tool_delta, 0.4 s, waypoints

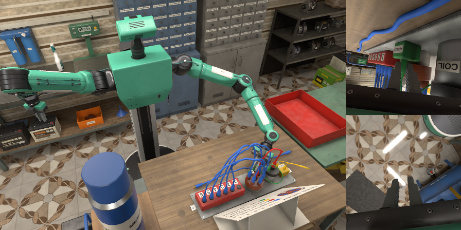R -817 888 1030, 0 100 0, 99 0 -16, 17. L 417 1067 770, -55 49 -67, 77 0 -63, 10. Base. Camera 1128, -2 65 76, 100 3 0

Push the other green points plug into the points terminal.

R500500500 L502501501500501500515 B500500500
